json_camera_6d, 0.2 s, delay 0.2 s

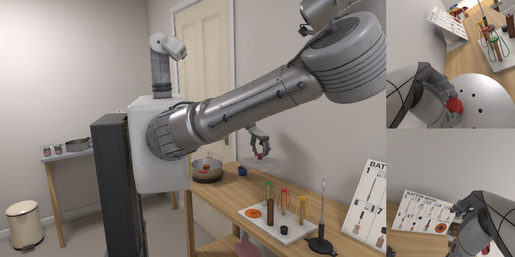R 427 -109 711, 5 97 22, 100 -7 7, 104, tips 9 -10 133, 25 112 135, 7 113 135, -11 113 131. L 359 136 1411, 7 98 21, -74 -10 67, 26, tips 15 -28 134, 26 -70 136, 7 -71 135, -11 -46 60. Base. Camera 643, -5 -97 -22
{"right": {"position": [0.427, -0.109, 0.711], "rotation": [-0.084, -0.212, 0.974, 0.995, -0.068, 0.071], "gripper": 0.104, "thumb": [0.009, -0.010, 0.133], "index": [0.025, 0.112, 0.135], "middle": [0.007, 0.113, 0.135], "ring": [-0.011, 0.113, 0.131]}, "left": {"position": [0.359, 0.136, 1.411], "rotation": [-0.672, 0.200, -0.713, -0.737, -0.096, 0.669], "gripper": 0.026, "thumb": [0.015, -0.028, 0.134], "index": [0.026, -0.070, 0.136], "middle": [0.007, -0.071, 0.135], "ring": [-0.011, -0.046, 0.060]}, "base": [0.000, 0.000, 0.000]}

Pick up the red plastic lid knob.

{"right": {"position": [0.430, -0.107, 0.708], "rotation": [-0.085, -0.215, 0.973, 0.995, -0.066, 0.072], "gripper": 0.104, "thumb": [0.009, -0.010, 0.133], "index": [0.025, 0.112, 0.135], "middle": [0.007, 0.113, 0.135], "ring": [-0.011, 0.113, 0.131]}, "left": {"position": [0.362, 0.135, 1.407], "rotation": [-0.673, 0.200, -0.713, -0.737, -0.099, 0.668], "gripper": 0.011, "thumb": [0.013, -0.048, 0.128], "index": [0.024, -0.060, 0.133], "middle": [0.006, -0.062, 0.132], "ring": [-0.011, -0.046, 0.061]}, "base": [-0.034, 0.014, 0.071]}
